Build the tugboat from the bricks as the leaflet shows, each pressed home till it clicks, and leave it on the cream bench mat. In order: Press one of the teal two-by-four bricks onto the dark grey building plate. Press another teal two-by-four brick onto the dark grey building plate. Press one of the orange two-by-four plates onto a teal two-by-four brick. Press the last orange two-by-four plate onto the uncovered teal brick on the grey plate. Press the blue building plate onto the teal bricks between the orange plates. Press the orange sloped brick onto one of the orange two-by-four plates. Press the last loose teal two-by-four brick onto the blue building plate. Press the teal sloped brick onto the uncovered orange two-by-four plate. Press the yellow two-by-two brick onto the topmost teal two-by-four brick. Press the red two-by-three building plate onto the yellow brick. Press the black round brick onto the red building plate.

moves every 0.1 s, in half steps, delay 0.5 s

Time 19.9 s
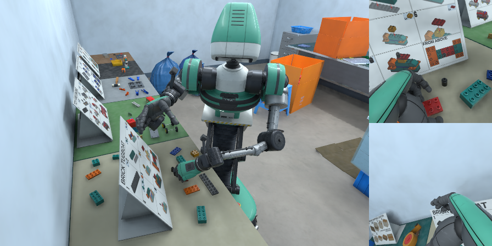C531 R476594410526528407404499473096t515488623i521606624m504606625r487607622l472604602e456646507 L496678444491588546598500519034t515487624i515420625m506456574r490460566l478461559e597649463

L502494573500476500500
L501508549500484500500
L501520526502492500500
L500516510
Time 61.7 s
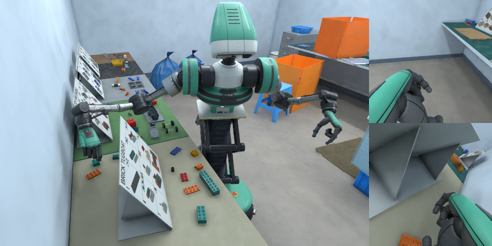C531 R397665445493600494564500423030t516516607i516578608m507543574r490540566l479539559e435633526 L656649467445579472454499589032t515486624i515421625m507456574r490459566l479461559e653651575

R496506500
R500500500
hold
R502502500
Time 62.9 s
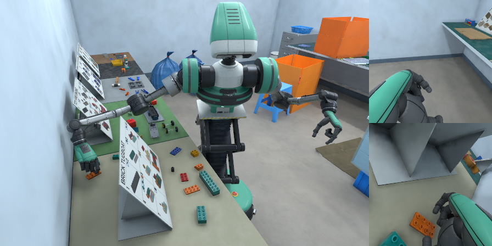C531 R392683445493599493573500431030t516516607i516578608m507543574r490540566l479539559e436631518 L656649467445579472454499589032t515486624i515421625m507456574r490459566l479461559e653651575

hold
hold
hold
R500498498
hold
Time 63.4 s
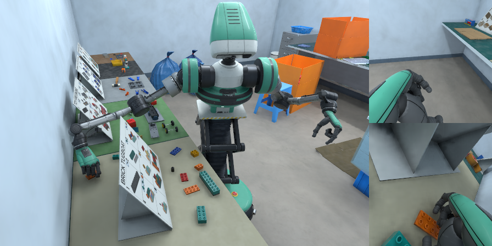C531 R392685445493599493573500431030t516516607i516578608m507543574r490540566l479539559e436631517 L656649467445579472454499589032t515486624i515421625m507456574r490459566l479461559e653651575

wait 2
R500502500
R500504500
R500508500
R500510500
R500510502
R500510502
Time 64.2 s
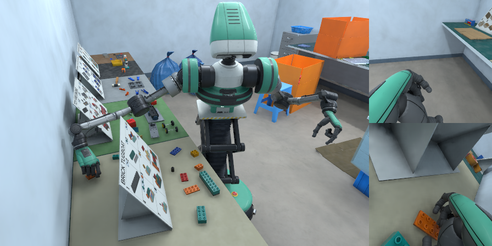C531 R392685445493599493573500431030t516516607i516578608m507543574r490540566l479539559e436631517 L656649467445579472454499589032t515486624i515421625m507456574r490459566l479461559e653651575

R500510500
R500498500
hold
hold
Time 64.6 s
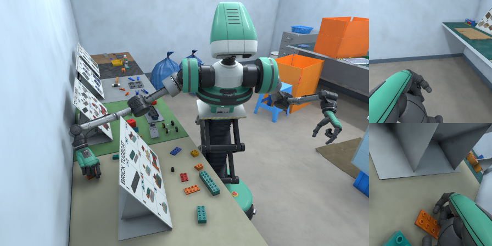C531 R392687445493599493573500431030t516516607i516578608m507543574r490540566l479539559e436631516 L656649467445579472454499589032t515486624i515421625m507456574r490459566l479461559e653651575

hold
hold
hold
R502498498t501504500i501495500
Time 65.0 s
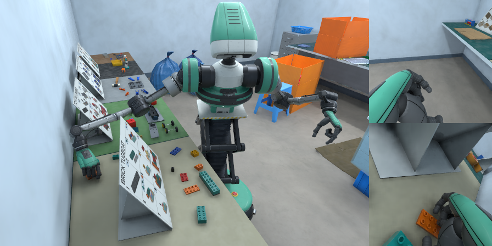C531 R392687445493599493573500431030t516516607i516578608m507543574r490540566l479539559e437631516 L656649467445579472454499589032t515486624i515421625m507456574r490459566l479461559e653651575

R502496498t501505500
R500496500i501495500
Rt500504500i500495500
R500498500i500495500
Ri500495500
Rt501502500i501495500
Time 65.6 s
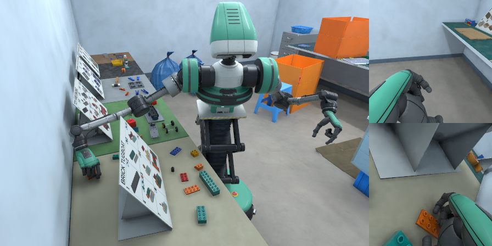C531 R392687445493599493573500431027t516518607i517575608m507543574r490540566l479539559e437632516 L656649467445579472454499589032t515486624i515421625m507456574r490459566l479461559e653651575

Rt501503500i501495500
Rt501504499i501495500
R500500500500498500500t500501499i500498499
Rt500504498i500495498m500500499r500500498l500500499
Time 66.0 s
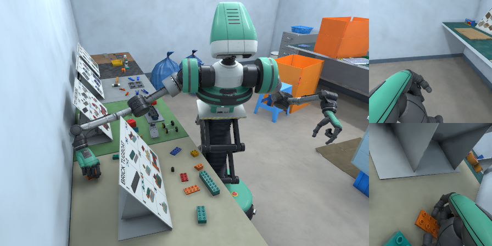C531 R392687445493599493573500431019t516522607i517569608m507543574r490540566l479539559e436631516 L656649467445579472454499589032t515486624i515421625m507456574r490459566l479461559e653651575

Rt500508497i501492496m500500497r500500497l501500497
Ri502491496
R500500500m500500497r500500497l501501497
R500488500m500500497r500500497
